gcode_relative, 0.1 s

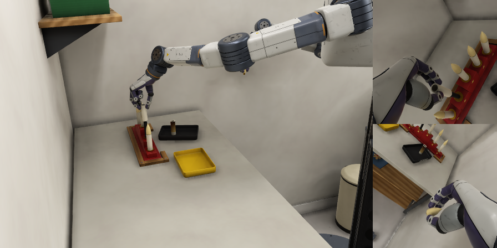R 465 -357 219, 0 0 -100, 80 60 0, 11, tips 15 34 124, 24 60 124, 6 60 125, -10 43 56, -22 41 51. L 780 165 195, 0 0 -100, -100 -5 0, 12, tips 15 -32 124, 24 -59 125, 6 -60 125, -10 -43 56, -22 -42 51. Base. Camera 201 1369 648, 30 -88 -38, -95 -30 -5

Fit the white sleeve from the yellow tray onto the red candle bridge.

T1 G91 G1 X0.0 Y0.0 Z0.0 A0.0 B0.0 C0.0 S0.0
T2 G91 G1 X0.0 Y0.0 Z0.0 A0.0 B0.0 C0.0 S0.0
T2 M100 (middle) 0.3 1.2 -0.2
